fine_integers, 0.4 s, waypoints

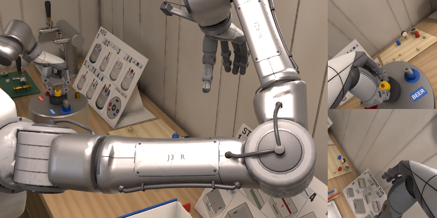R 500 -331 538, 0 0 -100, 100 0 0, 104, tips 9 -10 133, 25 112 135, 7 113 135, -11 113 131. L 631 329 247, -1 1 -100, -90 43 1, 15, tips 16 -35 134, 27 -67 135, 7 -67 135, -11 -45 62. Base. Camera -367 -786 980, 72 50 -48, 58 -82 3
49956,-33113,53844,-22203,-22202,22,10370,876,-997,13307,2489,11225,13492,652,11268,13535,-1137,11308,13135,63090,32868,24748,-16780,26548,174,1548,1603,-3497,13370,2653,-6672,13544,674,-6657,13473,-1083,-4466,6178,0,0,0

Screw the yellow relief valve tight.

49908,-33282,53832,-22196,-22197,1,10370,877,-993,13308,2491,11221,13493,655,11266,13535,-1140,11305,13136,63217,32978,24793,-10616,29544,141,73,1701,-5188,12775,2424,-5546,13175,654,-5836,13157,-1084,-4687,6036,-15,2,5
